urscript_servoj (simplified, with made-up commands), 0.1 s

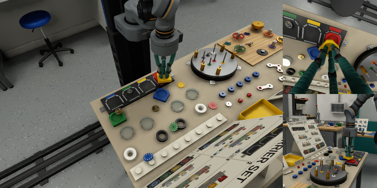R joints 5 16 7 131 -13 50 -94, 448 -103 55, -1 1 -100, -86 51 1, 19. Torso joints 702. Base. Camera 907 -438 616, -58 27 -77, 51 86 -8
servoj([0.0957, 0.2740, 0.1203, 2.2864, -0.2224, 0.8710, -1.6431])
rq_move(217)
set_torso([0.702])
set_base([0.000, 0.000, 0.0000])

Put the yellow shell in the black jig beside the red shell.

servoj([0.2475, 0.2186, 0.1273, 2.2858, -0.2274, 0.8634, -1.9949])
